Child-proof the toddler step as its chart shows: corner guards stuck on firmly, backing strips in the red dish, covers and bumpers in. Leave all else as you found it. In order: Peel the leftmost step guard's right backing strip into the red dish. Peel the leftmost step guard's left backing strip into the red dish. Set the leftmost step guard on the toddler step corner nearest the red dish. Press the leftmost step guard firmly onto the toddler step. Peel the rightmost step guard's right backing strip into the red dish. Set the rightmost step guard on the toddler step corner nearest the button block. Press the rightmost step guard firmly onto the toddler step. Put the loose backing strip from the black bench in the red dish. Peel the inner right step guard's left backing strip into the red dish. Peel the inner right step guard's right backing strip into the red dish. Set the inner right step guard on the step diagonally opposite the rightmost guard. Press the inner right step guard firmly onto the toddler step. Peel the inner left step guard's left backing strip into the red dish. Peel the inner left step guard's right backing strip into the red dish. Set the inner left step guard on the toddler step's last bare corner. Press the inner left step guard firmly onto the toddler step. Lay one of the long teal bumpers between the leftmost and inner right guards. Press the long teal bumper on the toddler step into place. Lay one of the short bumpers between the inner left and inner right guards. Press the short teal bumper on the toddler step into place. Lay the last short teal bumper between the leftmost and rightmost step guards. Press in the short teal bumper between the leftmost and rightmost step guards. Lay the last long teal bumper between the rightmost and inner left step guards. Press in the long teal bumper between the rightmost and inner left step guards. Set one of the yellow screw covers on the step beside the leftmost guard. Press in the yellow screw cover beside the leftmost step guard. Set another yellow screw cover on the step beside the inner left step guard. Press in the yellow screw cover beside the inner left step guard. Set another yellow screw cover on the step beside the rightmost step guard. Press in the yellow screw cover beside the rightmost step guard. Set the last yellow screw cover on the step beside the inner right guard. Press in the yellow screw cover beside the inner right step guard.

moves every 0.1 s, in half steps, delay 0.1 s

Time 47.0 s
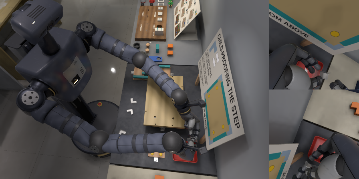C558 R549704300555557560504571429021t513521627i516570629m506544573r490540564l479539558e445683299 L552713310494549413431435468012t516466624i523440626m506440625r490457556l478458551e493682410

Rt501473495i500526495
Ri500512496
hold
Lt501482494
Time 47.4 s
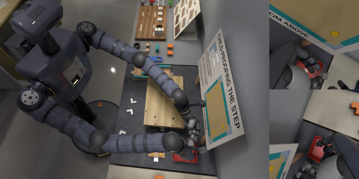C558 R549704300555557560504571429071t515488623i516604624m506544574r490540566l479539560e445683299 L552713310494549413431435468012t515466624i523440626m506440625r490457556l478458551e493682410

hold
Rt501500500
Rt501501501i500503499
hold
